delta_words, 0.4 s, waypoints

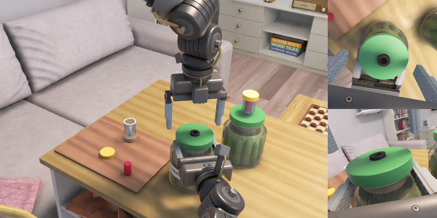R 88 559 734, -18 -1 98, 98 0 18, 83. L 82 498 743, 0 100 0, 99 0 16, 109. Camera 1429, 1 53 85, 100 -2 0

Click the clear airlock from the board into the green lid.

R down 2 tipaway 0 close 10 L left 61 up 5 away 56 ccw 8
